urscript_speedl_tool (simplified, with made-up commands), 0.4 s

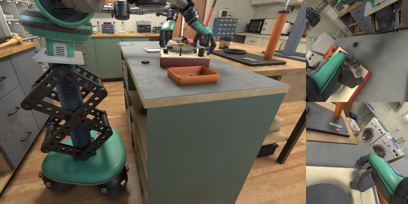R 247 128 789, 0 100 0, 86 0 -52, 51, tips 15 14 124, 23 80 125, 6 80 125, -10 41 66, -22 39 59. L 71 124 988, 0 100 0, 44 0 90, 35, tips 15 -21 125, 24 -72 126, 6 -72 125, -10 -40 66, -22 -39 59. Base. Camera 1057, 1 47 88, 100 -1 0

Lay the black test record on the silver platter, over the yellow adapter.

right: speedl(in_tool([-0.002, 0.000, -0.021, 0.00, 0.00, 0.00]), a=5)
right: rq_move(118)
right: set_thumb([0.000, -0.003, 0.000])
right: set_index([0.000, 0.000, 0.000])
right: set_middle([0.000, 0.000, 0.000])
right: set_ring([0.000, 0.000, 0.000])
right: set_little([0.000, 0.000, 0.000])
left: speedl(in_tool([0.002, 0.000, -0.055, 0.00, 0.00, 0.00]), a=5)
left: rq_move(161)
left: set_thumb([0.000, 0.000, 0.000])
left: set_index([0.000, 0.000, 0.000])
left: set_middle([0.000, 0.000, 0.000])
left: set_ring([0.000, 0.000, 0.000])
left: set_little([0.000, 0.000, 0.000])
set_base([0.000, 0.000, 0.000])
